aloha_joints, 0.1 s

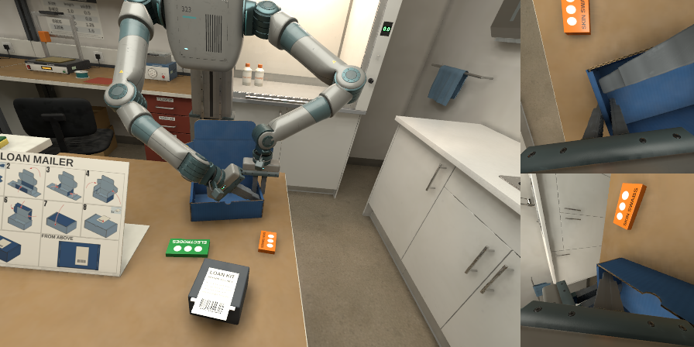R joints 51 -1 -83 54 -70 52 21, 520 246 852, -31 74 -60, 0 -63 -77, 0. L joints 62 46 -106 108 -123 63 73, 465 257 806, 0 0 -100, 1 -100 0, 15. Torso joints 878. Base. Camera 1228 205 1388, -85 6 -52, 1 100 9
[1.074, 0.809, -1.851, 1.882, -2.153, 1.106, 1.274, 0.11, 0.893, -0.017, -1.456, 0.936, -1.224, 0.907, 0.370, 0.00, 0.878, 0.000, 0.000, 0.000]

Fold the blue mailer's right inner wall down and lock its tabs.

[1.073, 0.804, -1.852, 1.881, -2.157, 1.111, 1.278, 0.11, 0.925, 0.005, -1.470, 1.006, -1.236, 0.901, 0.440, 0.01, 0.878, 0.000, 0.000, -0.001]
